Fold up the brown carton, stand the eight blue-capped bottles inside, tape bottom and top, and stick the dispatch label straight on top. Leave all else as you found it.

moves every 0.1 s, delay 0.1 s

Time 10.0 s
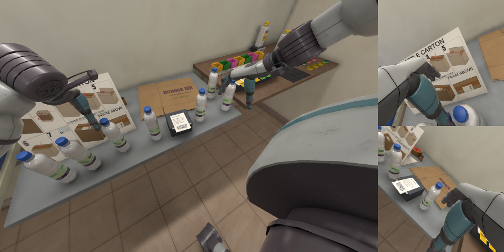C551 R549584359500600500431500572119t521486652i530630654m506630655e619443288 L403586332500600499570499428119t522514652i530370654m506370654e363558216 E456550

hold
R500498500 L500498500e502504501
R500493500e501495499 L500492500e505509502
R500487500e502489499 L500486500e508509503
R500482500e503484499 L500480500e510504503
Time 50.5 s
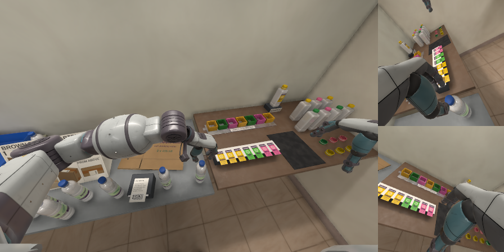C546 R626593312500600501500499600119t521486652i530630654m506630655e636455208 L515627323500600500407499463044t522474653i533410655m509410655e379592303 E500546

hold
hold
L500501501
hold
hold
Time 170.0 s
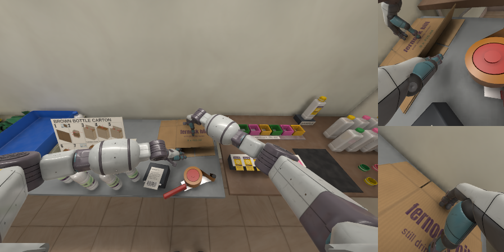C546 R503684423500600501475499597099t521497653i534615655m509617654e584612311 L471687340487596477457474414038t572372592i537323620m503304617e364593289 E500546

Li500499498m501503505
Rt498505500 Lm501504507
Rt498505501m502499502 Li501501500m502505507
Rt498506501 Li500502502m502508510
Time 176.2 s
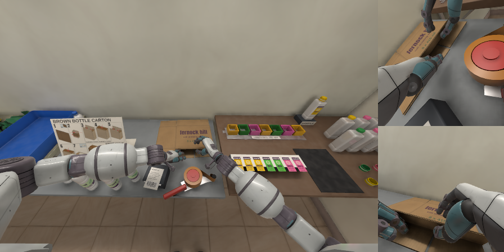C546 R513675371448575541496450587031t522532653i534583655m509584654e615641237 L471688339489598483457480412035t572372592i538323619m507311626e362594285 E500546

R500504503t500504500i500495500m500495500e498501501 Lm500510510
Rt500504500i500495500m500495500e499501500
Rt500504500i500494500m500495500
Rt500499500i500494500m500495500
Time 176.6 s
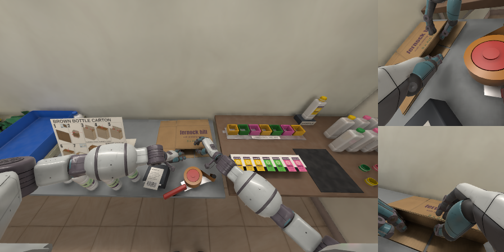C546 R513677372448575541496450587021t522536653i534577655m509578654e614641238 L471688339489598483457480412035t572372592i538323619m506310625e362594285 E500546

Ri500494500m500495500
Ri500494500m500495500
Ri500494500m500495500
Ri500494500m500495500
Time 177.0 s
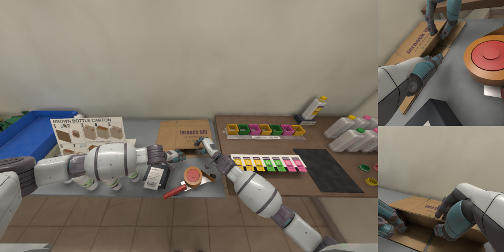C546 R513677372448575541496450587015t522536653i534570655m509572654e614641238 L471688339489598483457480412035t572372592i538323619m506310625e362594285 E500546

Rm500495500
Rt500504499i500497499m500499499 Lm500510511
Rt501514497i499494498m500496498
Rt500502500i500501500m500498500
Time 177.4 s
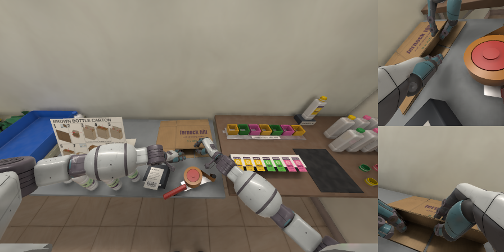C546 R513677372448575541496450587009t522536653i534564655m509566654e614641238 L471688339489598483457480412035t572372592i538323619m506310625e362594285 E500546

Rt501510498i499496499m499496499
Rt502519494i497491496m499493496
Rt503528489i496487494m499489493 Lm501511511
Ri497488494m499491495
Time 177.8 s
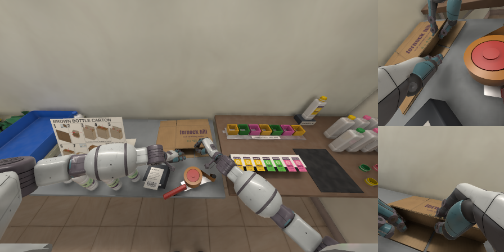C546 R513677371448575541496450587000t522542652i533561654m508562653e614641238 L471688339489598483457480412035t572372592i538323619m506310625e362594285 E500546

R500499502499500500500t503527490i497486494m499490495
R500495503496500500500t503526490 L500509498492499503500
R499489504493500500500 L502509497
R499482505488500500500 L505509497492498503500
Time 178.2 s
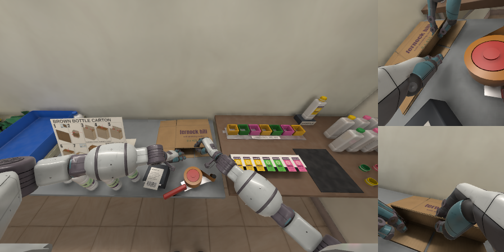C546 R513676372448576540496452588000t522543652i533560654m510561652e616640240 L471688339490598483457480412035t572372592i538323619m506310625e362595285 E500546

R500476507484500499500e529466546 L508509496492497503500m501511511
R501472508481500499500 L511510496492497503500m503511511
R501470507480500499500 L514510497492497503500
R501469507480499499500 L517509496492497503500e520506517
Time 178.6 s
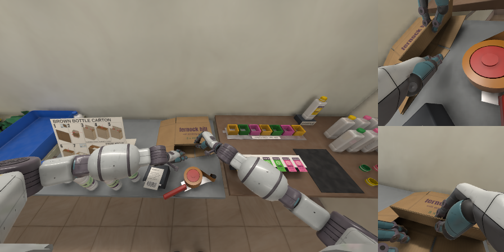C546 R513667374449583524497471596000t522542652i533560654m510562652e625629255 L475687338490598482461480410035t572372592i537323619m504311625e365597286 E500546

R500470507480499499500 L520509496491497503500m504510511
R501473508480500499500 L522509496491497502500m505510511
R501476508481500499500 L524509496491498502500
R500478507482499499500 L524509497492498503500m506511511
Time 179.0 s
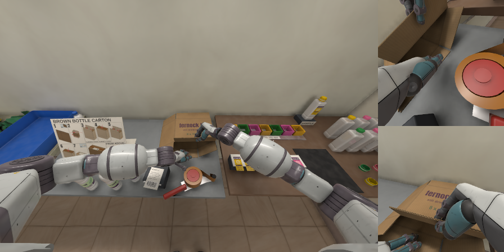C546 R513656376450587500497498600000t522542652i533559654m510562653e628616273 L483688338492598482467480408035t572372592i537323619m504310626e371601289 E500546

R499481507483499500500 L525510497492498502500
R500484506486500500500 L525510497491499502500m506510510e527508518
R498486504490500500500i497488495m497488494 L524510496491499502500m507509509e527506519
R495488502494499500500 L523510497491499502500
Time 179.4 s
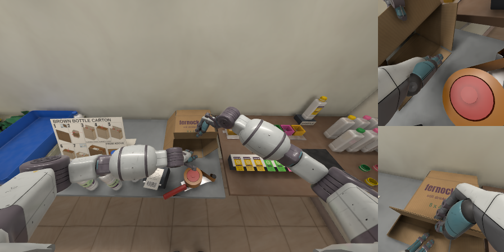C546 R513648377451585481497521598000t521542652i533560654m511563653e626610284 L493688338493598482472481406034t572372592i537323619m504312627e379606293 E500546

R488490500 L520509497491499502500m508509509
R479492500e487499514 L515509497490499502500m508508509
R471495499498500500500e482502516 L510510497490500502500m509508508
R465498499e477506516 L506510497491501501500
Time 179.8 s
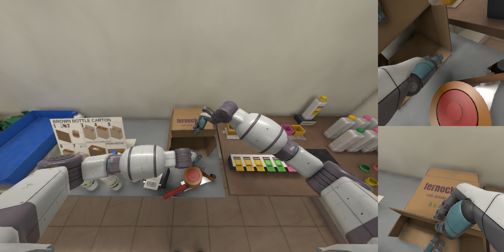C546 R508643378451584477496525597000t521542652i534559654m510563653e622609289 L501688338494598482477481404034t572372592i537323619m503312627e386609297 E500546

R463502499t505528489i496489495e474508515 L504510497491502501500m511507508
R462507498e473510514 Lm512507508
R463511498e472511512 L502509498490503501500m512508508
R465516499e473512509 Lm513507507
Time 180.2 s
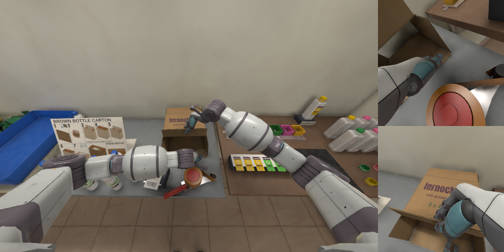C546 R494642378451584477496525597000t522542652i534559654m510563653e613611295 L502688337494598482480481404035t572372592i537323619m503311627e388610297 E500546

R469519500e475511507 Lm513507507
R475519499 Lm513507507
R487513499 Lm511509508
R503503500
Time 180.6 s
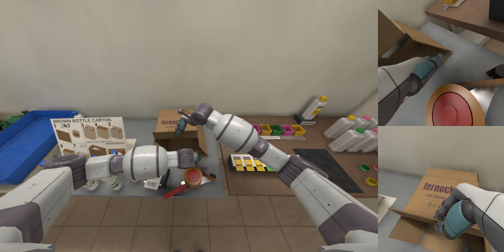C546 R481647377451584476496525597000t522542652i534559654m510563653e603615298 L503688337495598481481481404036t572372592i537323619m508309624e389610297 E500546

R518495501
R528490501 Lm507510510
R532491501 Lm506510511
R532493502 Lm505510511
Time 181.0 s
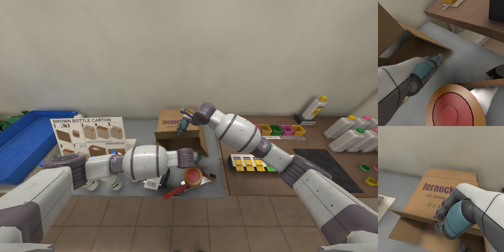C546 R486644377451584476496525597000t522542652i534559654m510563653e607614297 L503688337495598481480480404036t572372592i537323619m510309623e388610297 E500546

R529496502 Lm504511512
R521498501
R513500500 Lm503512512
Re505496500 Lm503512512
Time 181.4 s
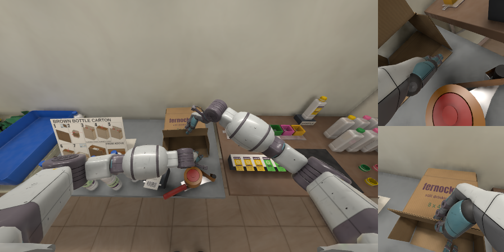C546 R498641377451584477496525597000t522542652i534559654m510563653e615611293 L503688337495598481480480404036t572372592i537323619m509309624e388610297 E500546

R501501500t506528489 Lm503512512
Lm503512512
Lm502512512
L500507497m502512513
L500503498
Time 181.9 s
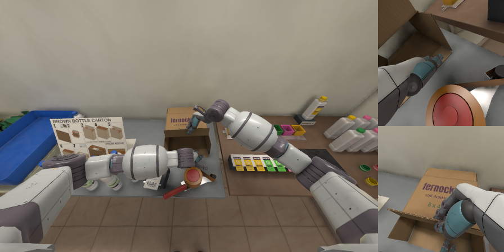C546 R500641377451584477496525597000t522542652i534559654m510563653e617610293 L503688337495598481479480404035t572372592i537323619m508310625e388610297 E500546

L499497496m502512513
L498489492
L496481484
R500500501 L494475473m500508508e490490500
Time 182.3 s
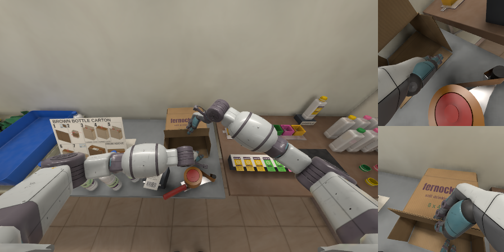C547 R499641377451584476496525597000t522542652i534559654m510562653e617610292 L502685335494597478478477405032t572372592i537323619m509316632e388608297 E500546

R499497501498500500500 L492473464m498495495e487490497
R500492503495500500500 L490473457m497490489e485493493
R500485506491500500500 L487474456m498490489e483495490
R500477509487501500500 L482476462499502501500m499494493e480492489
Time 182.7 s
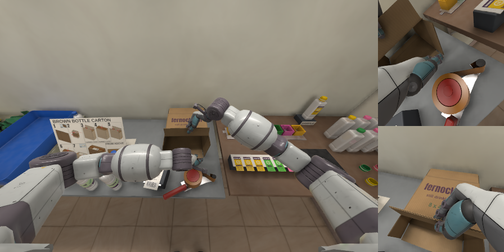C547 R499639377451583474497528596000t523542652i535559654m510562653e616609294 L499673321494597475478474406032t572372592i537323619m507316632e382605296 E500546

R500471512484501499500 L476477473499504500500e474485487
R501467513482500499500 L466478488499505500500e464475484
R500467514482500500500 L458479500499506499500e457467480
R501468515483501500500 L453480509500508499500e453461474
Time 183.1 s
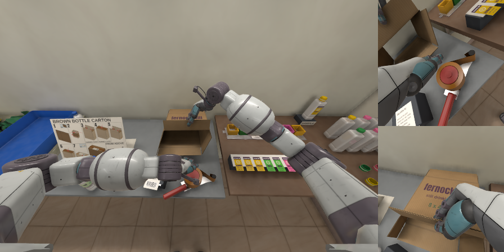C547 R499627381451576458498547588000t523542652i535559654m510562653e610601304 L489663310493597476474475407035t572372592i537323619m506311626e370599290 E500546

R501470516484501499500 L451480512500508499500e454459469
R501470518486500499500 L451478514501508499500e456456466
R501475519486500499500 L451479513500508499500e460457464
R501476520486501500500t507529489 L451478515500508498500e464458463
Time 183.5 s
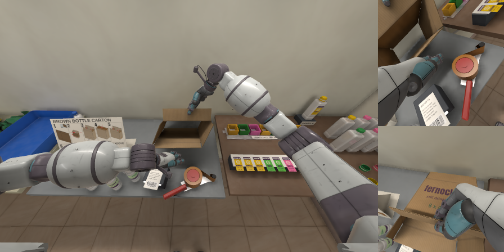C547 R500612388450565443499566575000t523542652i535559654m510562653e602592316 L468654314491597478462476411035t572372592i537323619m506310626e351582277 E500546

R501475520487501500500 L453477516501509498500e469460462
R502478518488501500500 L454476517501510498500
R501479514491501500500 L455472518501510498500
R501486509493500499500e488482511 L457472518501510498500
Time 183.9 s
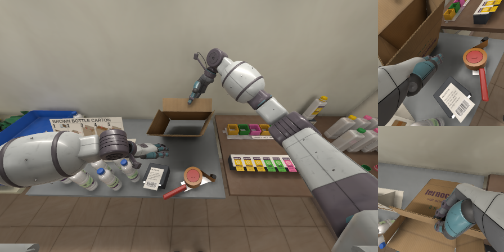C547 R500601395449553432500579562000t523542653i535559654m510562653e592582324 L448643321491598481449479417035t572372592i537323619m506310626e337564260 E500546

R501491505496500499500e494485507 L460471518501512498500
R501496503498500500500e498492503 L464467521501513498500
L470463524502514498500
L475461525502515498500
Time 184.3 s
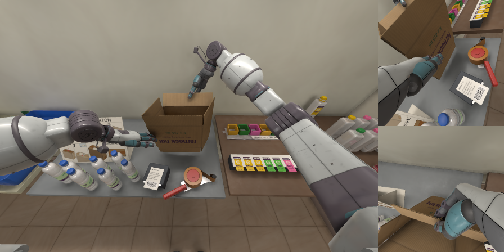C547 R501596398450549429501583556000t524542653i535560654m510561653e588576328 L431630330491598485434483427035t572372592i537323619m507311626e331552248 E500546

L478458527502516498500
R500499500 L479457528502517498500
L482457528502517498500
L489457527502516497500m498497497
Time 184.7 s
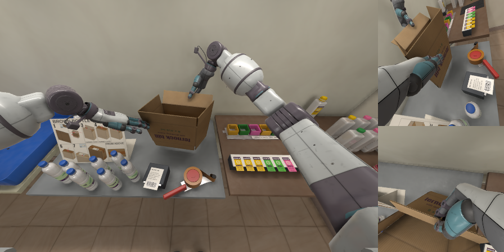C547 R501596398449549429501583556000t524542653i535560654m510561653e588577327 L420612340491599491418488444034t572372592i537323619m508313628e330548247 E500546

L499458527501516497500e508497528
L510459527501516498500m497496496
Rt504529489i494486494m498492496 L521460526502516498500
L530463524502515498500m497497497
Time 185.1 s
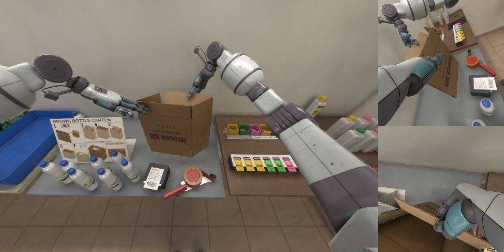C547 R501596398449549429501583556000t525542653i535561654m510560652e589577328 L419594352495600496406493467035t572372592i537323619m508311626e334547257 E500546

L536465522502513499500m497497495
L540467520501512499500m499500500
L541471518501512499500m501502502e525495545
L538474516501511499500e525493540
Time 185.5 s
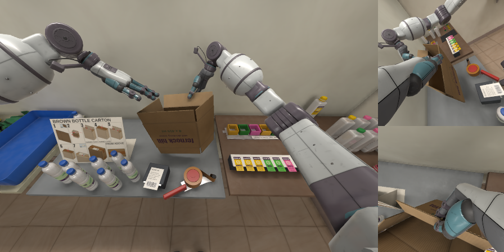C547 R501596398450549429501583556000t524542653i534561655m509560652e588577328 L433578362497600500401497487036t572372592i537323619m505309625e342547277 E500546

L533478513501509499500e522494533
L523484509501506499500m501501500
L513492505501504499500m501501500
L505496502m500496494
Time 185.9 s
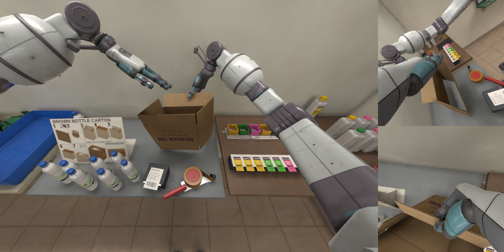C547 R500597398450549429500583556000t524542653i534561654m509560652e588577327 L447569368499600501400499501033t572372592i537323619m506315631e351545291 E500546

hold
Rt504529488m498493496
L500500500
Lm500501500
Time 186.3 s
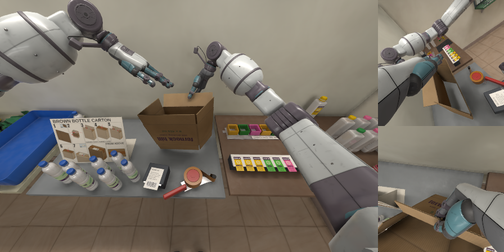C547 R501596398450549429501583556000t524542653i534561654m509560652e588577328 L448568369500600502400500502033t572372592i537323619m506315631e352545292 E500546

Rm500495497 Lm500496495
R501499500 L500499499
R501498500 L500499498
hold
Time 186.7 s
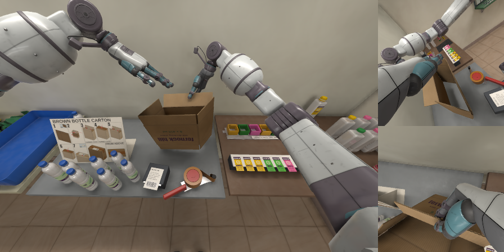C547 R501596398450549429501583556000t524542653i534561655m508561652e588576327 L448567368500600502400500502033t572372592i537323619m506315631e352545292 E500546

Rt503528489i495485493m499493497 Lm500501500
hold
Lm500495494
R500501502 Lm500493491
